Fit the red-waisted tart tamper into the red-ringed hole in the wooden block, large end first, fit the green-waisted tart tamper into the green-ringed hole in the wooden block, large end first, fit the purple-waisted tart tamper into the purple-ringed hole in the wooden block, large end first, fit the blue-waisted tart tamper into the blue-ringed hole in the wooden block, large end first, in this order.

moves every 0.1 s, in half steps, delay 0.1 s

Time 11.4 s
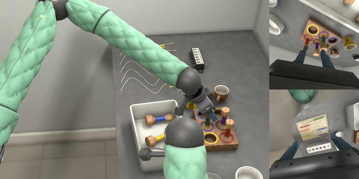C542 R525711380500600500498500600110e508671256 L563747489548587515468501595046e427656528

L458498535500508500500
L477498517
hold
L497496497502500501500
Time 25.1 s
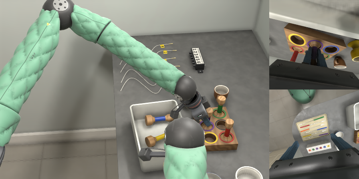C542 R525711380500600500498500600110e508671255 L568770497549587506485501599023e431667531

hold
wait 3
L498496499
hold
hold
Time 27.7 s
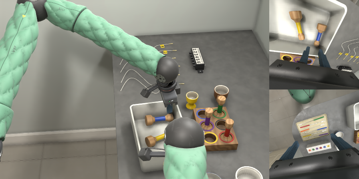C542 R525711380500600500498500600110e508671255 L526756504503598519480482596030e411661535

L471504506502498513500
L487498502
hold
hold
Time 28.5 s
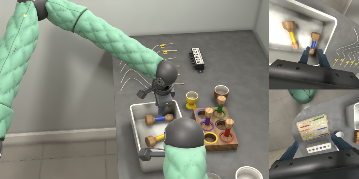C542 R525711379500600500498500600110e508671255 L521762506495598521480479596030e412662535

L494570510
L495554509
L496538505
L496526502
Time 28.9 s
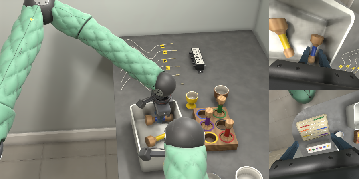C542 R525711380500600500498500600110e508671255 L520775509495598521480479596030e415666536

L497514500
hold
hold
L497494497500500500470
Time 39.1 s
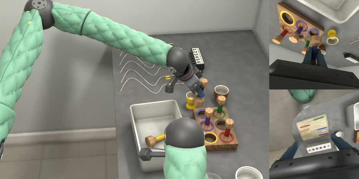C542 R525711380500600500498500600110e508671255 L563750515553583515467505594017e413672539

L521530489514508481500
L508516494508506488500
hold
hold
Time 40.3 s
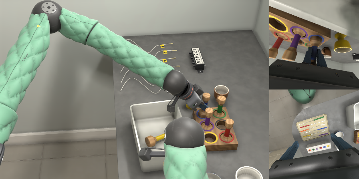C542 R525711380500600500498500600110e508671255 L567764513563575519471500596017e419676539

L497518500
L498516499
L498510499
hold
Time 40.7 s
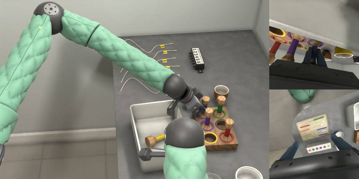C542 R525711380500600500498500600110e508671255 L567769513563575519471500596017e421677539

hold
L496500499499500502529
hold
hold
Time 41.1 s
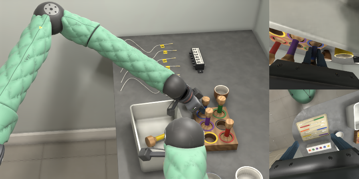C542 R525711380500600500498500600110e508671255 L567769513563575519471500596025e421677539

hold
hold
hold
L494486498
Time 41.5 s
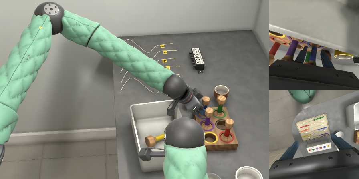C542 R525711380500600500498500600110e508671255 L567769513563575518471501596046e421677539

L488472495
L475452492e482500505
L465432488e468502509
L458416487e460502510
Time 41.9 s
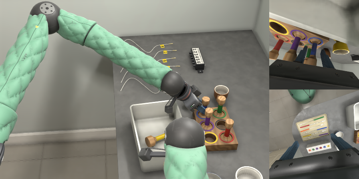C542 R525711380500600500498500600110e508671255 L564763512563575518471501596046e417677540

L457410486e461500508
L457408486e461502508
L458412487
L465426488
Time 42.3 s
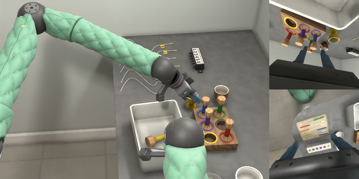C542 R525711379500600500498500600110e508671255 L554743509563575518472501596046e402681544

L473444492
L480462493
L490482496
hold
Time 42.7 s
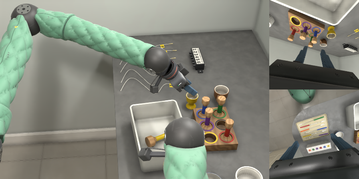C542 R525711380500600500498500600110e508671255 L551735508563575518471501596046e399683545

hold
hold
hold
hold
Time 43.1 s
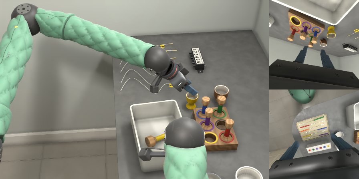C542 R525711380500600500498500600110e508671255 L551735508563575518471501596046e399682545

hold
hold
hold
hold
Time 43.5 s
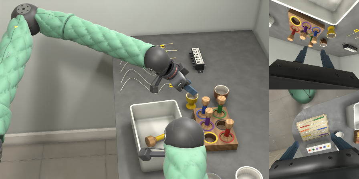C542 R525711380500600500498500600110e508671255 L551735508563575518471501596046e399682545

done
